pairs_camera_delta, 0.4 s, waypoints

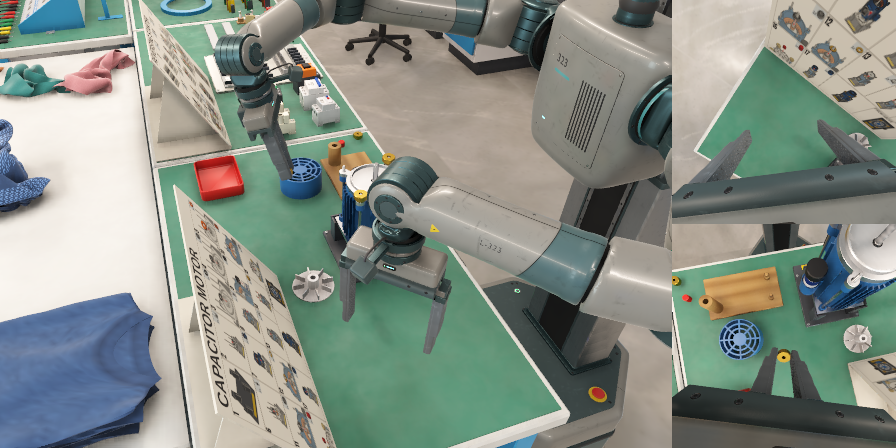R -104 -115 1153, 26 73 64, -3 66 -75, 24. L 79 156 841, -1 75 66, -89 -30 33, 122. Base. Camera 1621, 0 -75 -66

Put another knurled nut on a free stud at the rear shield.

R: position x=+80 y=-57 z=-116 rotation rx=+3.4 ry=-12.5 rz=+30.2 grip=-5 | L: position x=+0 y=+0 z=+0 | base forward=+0 left=+0 turn_left=+0.0
